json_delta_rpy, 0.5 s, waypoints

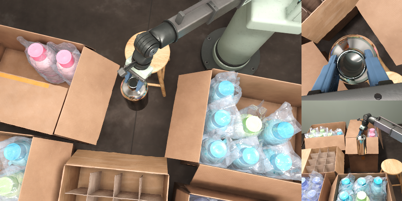R 656 642 989, 21 34 -92, 86 -52 0, 46. Camera 559 941 1955, 2 -24 -97, -99 -12 1

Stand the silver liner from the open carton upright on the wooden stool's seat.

{"arm": {"position": {"x": 3.1, "y": -193.1, "z": -60.7}, "rotation": {"roll": -0.2, "pitch": -0.1, "yaw": -9.4}, "grip": 0.38}}
